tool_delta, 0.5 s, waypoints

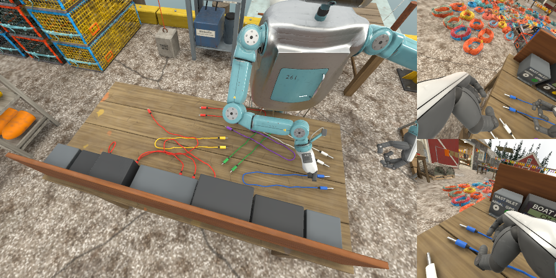R 441 797 301, 45 89 -4, -10 0 -99, 14, tips 17 27 106, 17 68 107, 6 43 74. L 657 691 319, -82 56 5, -34 -56 76, 14, tips 17 -26 106, 17 -68 108, 7 -43 74. Base. Camera 1672, -2 86 51, 100 3 0

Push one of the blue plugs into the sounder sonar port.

R521498577501500497501t499499500i500500500m500500500 L500500500500500500501t500500500i500500500m500500500 B500500500
